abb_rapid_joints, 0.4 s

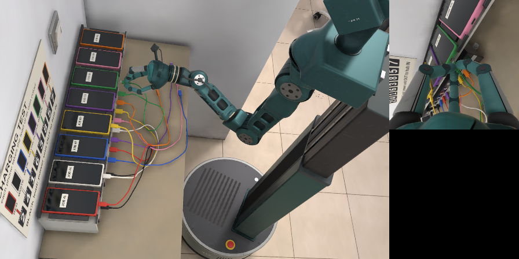R joints 7 0 117 -115 32 -53, 575 62 142, 79 36 -49, -47 -16 -87, 4, tips 0 -4 147, 12 7 151, -12 7 152. Torso joints 663. Base. Camera 205 733 1228, 7 -49 -87, -89 -41 17
MoveAbsJ [6.6,-0.4,117.5,-115.4,32.4,-52.5], vmax, fine, tool0;
g_MoveTo 4.4;
Set_thumb [0.0,-4.2,147.0];
Set_index [11.7,6.7,151.4];
Set_middle [-12.0,6.9,151.6];
Set_torso [663.3];
Set_base [0.0,0.0,0.0];

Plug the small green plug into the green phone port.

MoveAbsJ [5.9,0.3,116.7,-116.2,31.7,-52.3], vmax, fine, tool0;
g_MoveTo 0.0;
Set_thumb [0.0,-3.6,146.3];
Set_index [-1.8,-1.4,143.1];
Set_middle [1.8,-1.4,143.3];
Set_base [-0.1,0.0,0.0];
